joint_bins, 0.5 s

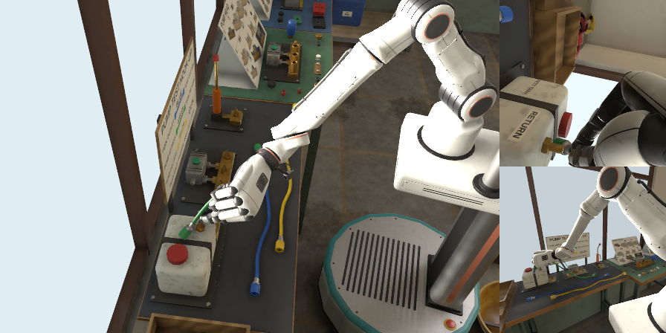R joints -36 35 105 -34 -42 -29, 639 523 180, 81 34 -48, -36 93 6, 0, tips 20 60 177, 23 74 179, 9 64 89, -15 60 80, -31 59 72. Torso joints 573. Camera 352 1202 1115, 18 -67 -72, -95 -30 4

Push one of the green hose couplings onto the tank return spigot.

128 138 125 136 122 122 0 128 128 128 128 128 128 128 128 128 128 129 128 128 128 128 128
